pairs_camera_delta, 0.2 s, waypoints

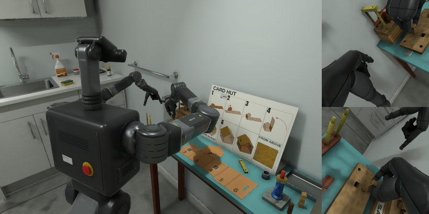R 74 56 1224, 24 89 39, -57 -20 80, 2, tips 15 35 124, 16 60 125, 6 44 65, -10 42 57, -22 42 52. L -54 -26 1343, 5 91 40, -98 12 -15, 72, tips 15 12 123, 15 -106 124, 6 -43 74, -10 -40 66, -21 -39 59. Base. Camera 623, -5 -91 -41

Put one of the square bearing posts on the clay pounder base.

R: position x=+6 y=+2 z=+0 rotation rx=+0.5 ry=-1.9 rz=+4.4 grip=-2 thumb thumb_x=+0 thumb_y=+7 thumb_z=-2 index index_x=+1 index_y=-7 index_z=-2 middle middle_x=+0 middle_y=+0 middle_z=+0 ring ring_x=+0 ring_y=+0 ring_z=+0 little little_x=+0 little_y=+0 little_z=+0 | L: position x=+0 y=+0 z=+0 thumb thumb_x=+0 thumb_y=+0 thumb_z=+0 index index_x=+0 index_y=+0 index_z=+0 middle middle_x=+0 middle_y=+0 middle_z=+0 ring ring_x=+0 ring_y=+0 ring_z=+0 little little_x=+1 little_y=+0 little_z=+0 | base forward=+0 left=+0 turn_left=+0.0
